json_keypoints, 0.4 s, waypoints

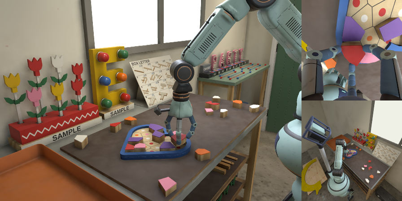R 366 344 73, 0 0 -100, 46 -89 0, 56, tips 0 -36 147, 33 18 147, -29 17 146. Base. Camera -68 1036 481, 61 -73 -31, -77 -64 -2
{"arm": {"points": [365.6, 344.0, 192.8, 348.2, 378.0, 73.0, 382.9, 310.9, 72.7], "thumb": [0.0, -35.6, 146.5], "index": [33.0, 18.4, 146.6], "middle": [-29.2, 17.4, 146.1]}, "base": [0.0, 0.0, 0.000]}

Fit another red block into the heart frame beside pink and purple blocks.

{"arm": {"points": [365.5, 343.9, 174.8, 351.3, 371.5, 54.9, 379.9, 317.4, 54.7], "thumb": [0.0, -31.6, 146.0], "index": [24.6, 13.6, 144.9], "middle": [-24.5, 16.9, 145.1]}, "base": [0.0, 0.2, 0.000]}
